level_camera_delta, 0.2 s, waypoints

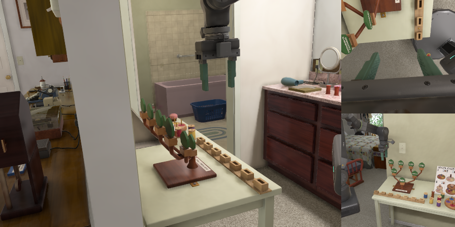R 124 125 751, 1 100 0, 95 -1 33, 70. Base. Camera 448, -2 26 97, 100 7 0

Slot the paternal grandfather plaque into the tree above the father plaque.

done
